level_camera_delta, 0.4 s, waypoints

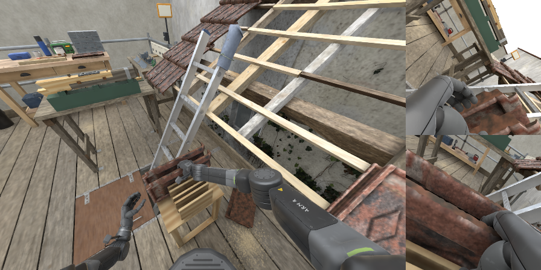R -120 721 454, -23 97 10, -51 -21 83, 50, tips 15 15 124, 21 79 125, 4 80 126, -12 80 121, -28 82 109. L -337 746 318, 61 -17 77, 78 -5 -63, 47, tips 15 -16 124, 21 -78 125, 4 -78 125, -12 -79 122, -27 -80 109. Base. Head 0 40. Camera 1400, 0 67 74, 100 0 0

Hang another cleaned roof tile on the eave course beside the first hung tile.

R501501500500500500481t502516501i501494502m500492501r500491500l499490501 L500500500500500500501t500500500i500500499m500500500r500500500l500500500 B500500500
